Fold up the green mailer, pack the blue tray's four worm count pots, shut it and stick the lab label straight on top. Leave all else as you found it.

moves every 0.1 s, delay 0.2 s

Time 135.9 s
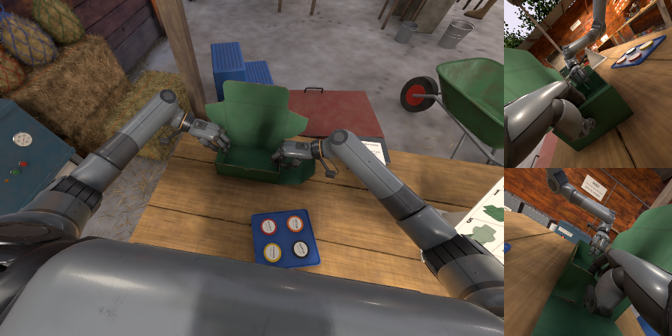C559 R522651343456590500414457529000t516537606i524554610m506545563r486543556e597605258 L471647358534594495408534520004t518461622i525441624m506441623r486458555e403598288 E509559

L506518501500501516500
L506518501499501516500
L504518501498501511500
hold
R501513501 L502517502498500502500
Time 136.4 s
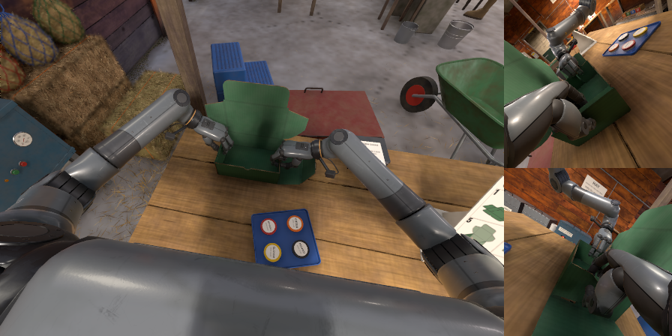C559 R522651343455590500414457529000t516537606i524554610m506545563r486543556e597605258 L471647358511599500403511520003t518463622i524443623m506443621r486457555e402595291 E509559

hold
hold
hold
L501508502497500494500t503475488i499511495m500508497
L501501502495500487500t502480492i499509497m500506499
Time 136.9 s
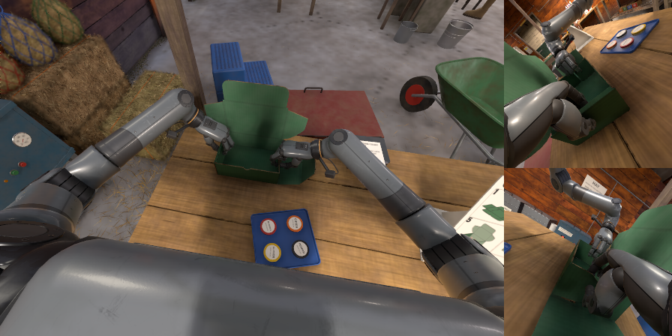C559 R522651342456590500414457529000t516537606i524554610m506545563r486543556e597605258 L471647358509600500402509520003t518463622i524443623m506443621r486457556e402594291 E509559

L501500502495500484500t502484494i499507498m500504499
R502513500 L501501502496500483500t501486495i500506498m500503499
L501502502496500483500t501488496i500505498m500503499
L501503502497500485500t501489496i500504498m500502499
L502509502t501490497
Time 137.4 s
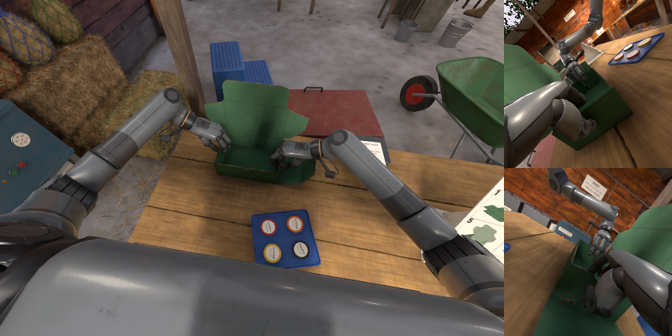C559 R522651342456590501414457529000t516537606i524553610m506545563r486543556e597605256 L471646357535593493409536519005t517464623i524443624m506442623r486457556e403598287 E509559

L503513502499500500500i500504499
L504515501500500504500t500492498e501499503
R503513500 L505517501499500505500i500504499m500502499
R502513500 L505518501499500506500
L504518501499500507500
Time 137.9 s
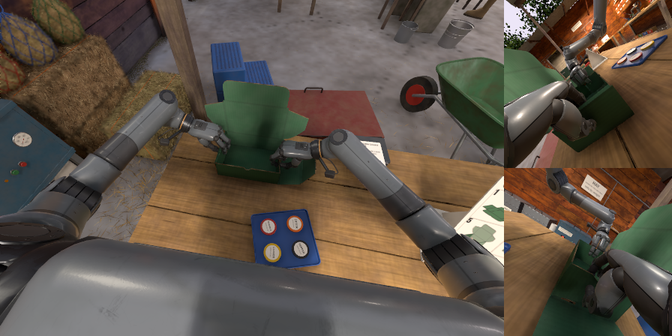C559 R522651342456590500414457529000t516537606i524553610m506545563r486543556e597605257 L471647358537593495409538519006t518463622i525441624m506441623r486457556e404598288 E509559

L504518501498501507500
L504518501497501506500
L504518501497500505500t499494498
hold
hold
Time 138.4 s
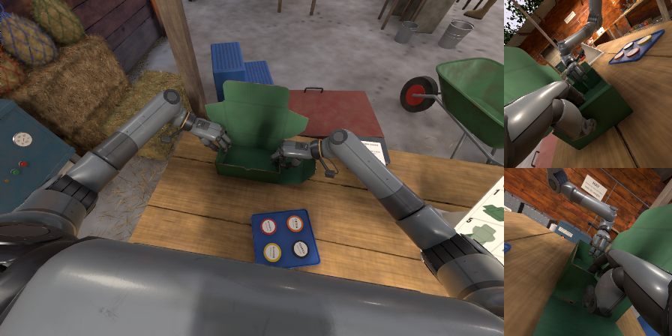C559 R522651343456590500414457529000t516537606i524553610m506545563r486543556e597605258 L471647358531595498407531520006t518463622i525441624m506440623r486458555e402597288 E509559

L503509501495501498500t499493498
L503502501494501494500
L503501502494501491500
L503501502496501491500
L502501501498500494500t501491497
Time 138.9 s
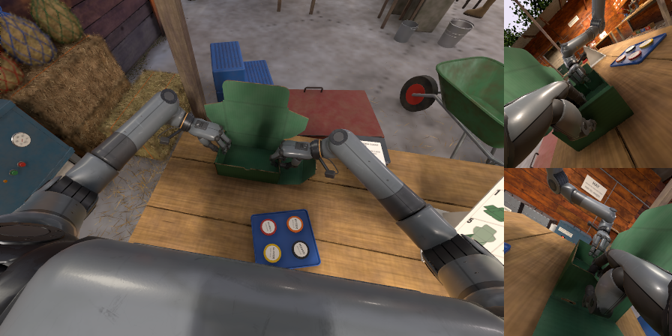C559 R522651342456590500414457529000t516537606i524553610m506545563r486543556e597605256 L471647357540591493410540518006t518464623i525441624m506441623r486457556e403598287 E509559

R502513499
hold
L502501502
Lt501487496i500505498m500503499r500500501
Lt503478491i499511496m500508497
L502502502t504471487i499515494m500512495
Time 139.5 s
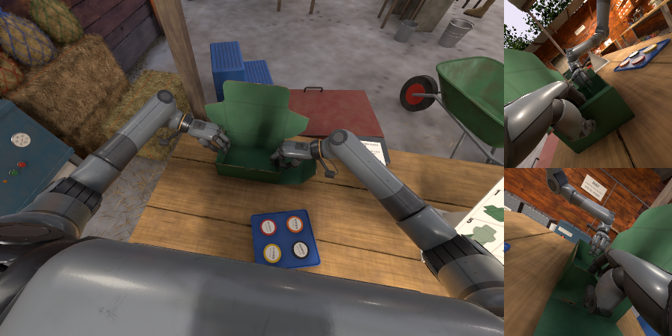C559 R522651342456590500414457529000t516537606i524553610m506545563r486543556e597605256 L471647357543590492412543518005t518463622i525441624m506441623r486457557e404599287 E509559

L502506501t504471486m500512494
L502510501i499515494m500512494
L503514501500501502500
R502513499 L504516501500501506500
L504517501500500510500
L505517501500500513500
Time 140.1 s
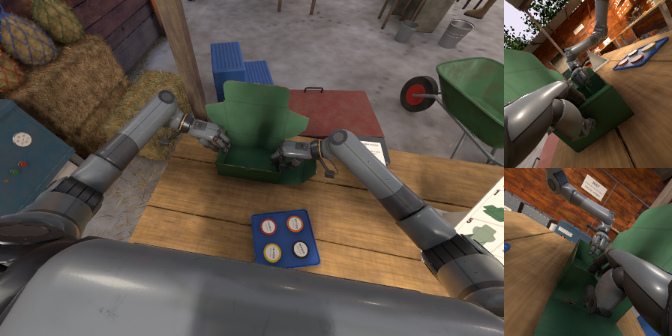C559 R522651342456590500414457529000t516537606i524553610m506545563r486543556e597605257 L471647358540592494410540519004t518461622i525441624m506441624r486457557e404599288 E509559

L505517500500500515500
R503512500 L506517500500501516500
L506518500499501516500
L505518500499501515500
L503517501499501510500
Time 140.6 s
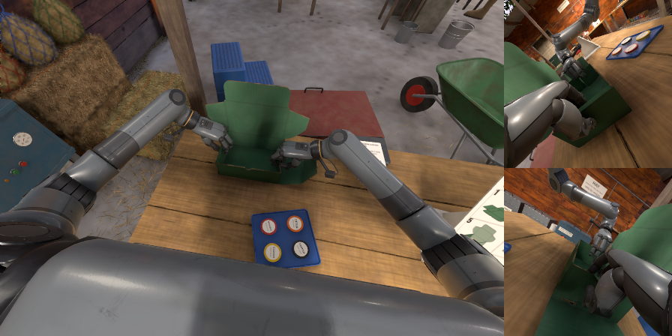C559 R522651342456590500414457529000t516537606i524553610m506545563r486543556e597605258 L472647358515599500403515520003t518462622i524443624m506443622r486457555e402596289 E509559

R501512501 L502517501498500505500
hold
hold
hold
L501508502496500494500t503474489i499512495m500509497
L501500502495500488500t502480492i499509496m500506498
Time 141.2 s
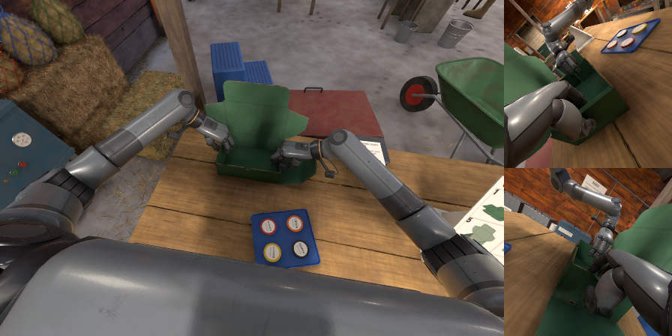C559 R522651342456590500414457529000t516537606i524553610m506545563r486543556e597605257 L472648358509600501402509520003t518463622i524443624m506443622r486457556e402594290 E509559

L501500502495500485500t501483494i499507497m500505498r500500499
R502512500 L500501502496500484500t501485495i500506498m500504499
L500501502496500483500t501487496i500505498m500503499
L500503502497500484500t501488496i500504499m500502499
L501509502498500492500t501489497e504503501
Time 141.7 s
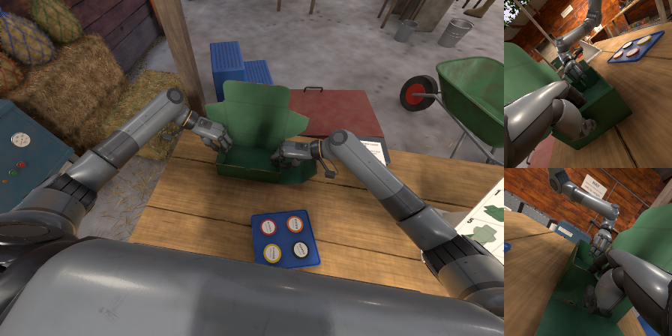C559 R522651342456590500414458529000t516537606i524553610m506545563r486543555e597605256 L472647357532595494407532519005t517464623i524443624m506442623r486457556e403598287 E509559

L502513502499500500500t501490497
L503516501500500504500
L504518501499500505500t500492498m500502499
R502512500 L504518501499500506500i500505498
L504518501498500507500
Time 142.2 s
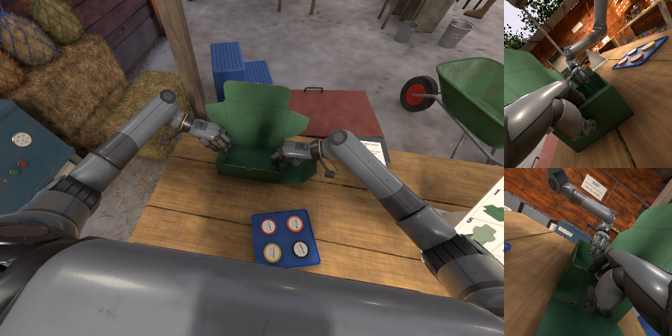C559 R522651342456590500414457529000t516537606i524553610m506545563r486543556e596605258 L472647358538592495410538519005t518463622i525441624m506441624r486457556e403598288 E509559

L504518501498500507500
L504519501497500507500
Li500505499r500500501
L503519501496501503500
hold
